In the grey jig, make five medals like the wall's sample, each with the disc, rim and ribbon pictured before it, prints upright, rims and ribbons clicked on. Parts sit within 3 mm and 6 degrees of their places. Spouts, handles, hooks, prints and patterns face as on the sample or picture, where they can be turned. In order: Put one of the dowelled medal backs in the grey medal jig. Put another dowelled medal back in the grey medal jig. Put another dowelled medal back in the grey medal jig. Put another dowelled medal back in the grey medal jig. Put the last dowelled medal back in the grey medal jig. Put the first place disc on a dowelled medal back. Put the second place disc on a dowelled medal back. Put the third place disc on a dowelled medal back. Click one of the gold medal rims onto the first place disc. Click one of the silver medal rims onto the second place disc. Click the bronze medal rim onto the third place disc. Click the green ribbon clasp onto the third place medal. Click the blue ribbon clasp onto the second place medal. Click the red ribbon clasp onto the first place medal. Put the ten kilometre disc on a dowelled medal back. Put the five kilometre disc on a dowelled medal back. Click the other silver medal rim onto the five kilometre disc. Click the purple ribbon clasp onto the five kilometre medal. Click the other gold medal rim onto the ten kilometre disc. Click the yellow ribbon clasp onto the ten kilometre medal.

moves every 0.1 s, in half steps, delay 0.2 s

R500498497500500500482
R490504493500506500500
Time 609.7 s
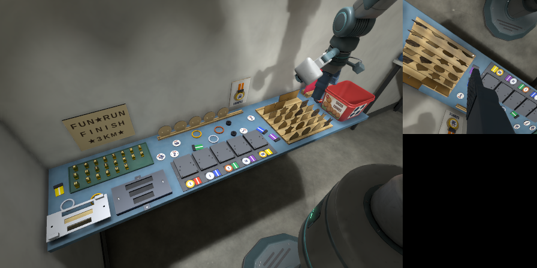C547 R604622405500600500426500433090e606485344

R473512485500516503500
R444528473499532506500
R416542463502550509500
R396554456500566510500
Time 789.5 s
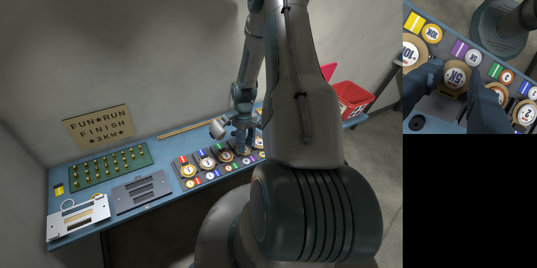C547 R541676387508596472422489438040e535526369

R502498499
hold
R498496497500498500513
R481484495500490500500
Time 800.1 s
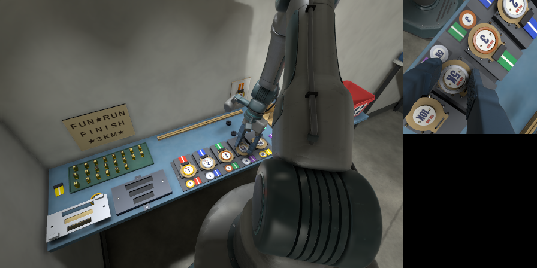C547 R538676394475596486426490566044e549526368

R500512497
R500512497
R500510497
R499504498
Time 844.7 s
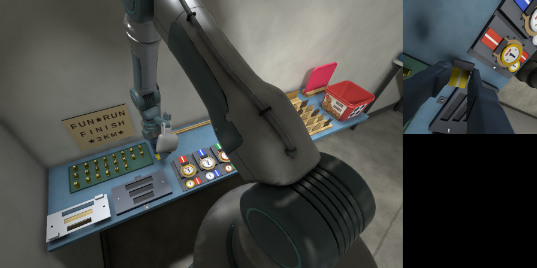C547 R468670377512597479557476422029e487522355

R604496544505568494500
R604498544505566494500
R606498543505568494500
R608500546506568495500
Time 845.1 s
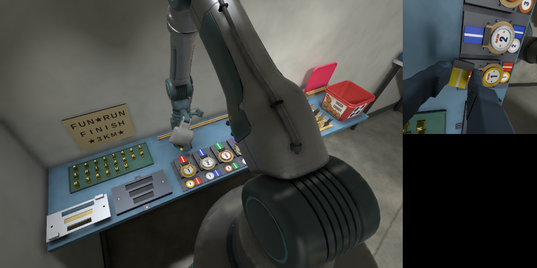C547 R487670385506597477519476405029e500522361

R610500549508568494500
R613500549508568494500
R619500550508568494500
R625500551509570496500
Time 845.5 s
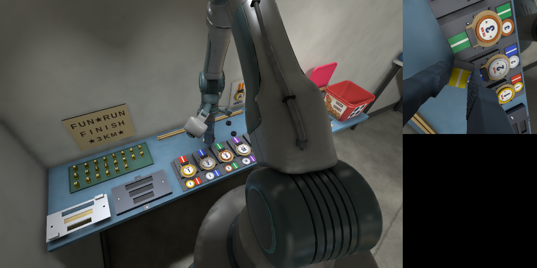C547 R509670394498598479472480406029e518522366

R632506550509570496500
R633512549511568494500
R620522539509558496500
R597528529509546496500
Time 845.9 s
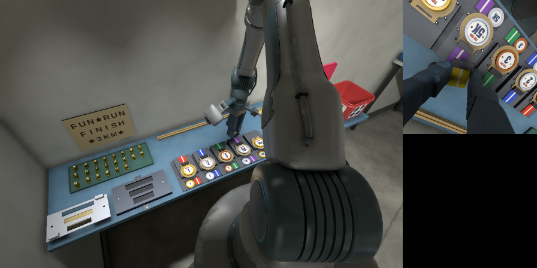C547 R534671405492599487430485431029e537524368

R559526518508528497500
R526520508
R506508501502502499500
R500502497
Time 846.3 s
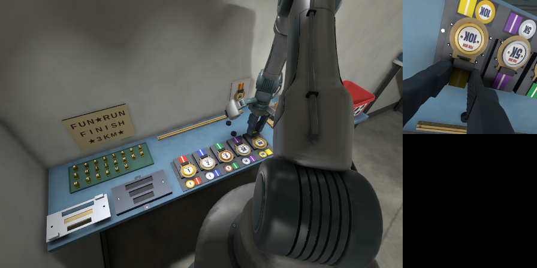C547 R554676412491599495410490457029e551529369

hold
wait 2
R498498497
R495498496
hold
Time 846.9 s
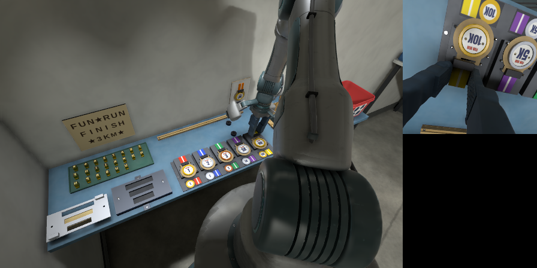C547 R555678412491600495410490458029e552530369

hold
hold
R497500492500496500500
R496506488500494500500
